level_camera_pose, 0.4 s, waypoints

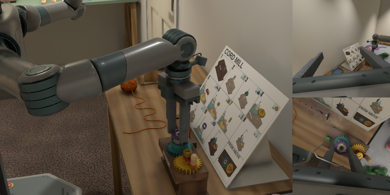R 73 582 909, 1 100 1, 51 0 -86, 46. L -144 257 1592, 81 7 -58, -57 -12 -81, 128. Base. Camera 727, -1 46 89, 100 2 0
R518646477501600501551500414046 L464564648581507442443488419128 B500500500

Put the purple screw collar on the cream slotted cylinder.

R519646477500600501567500426056
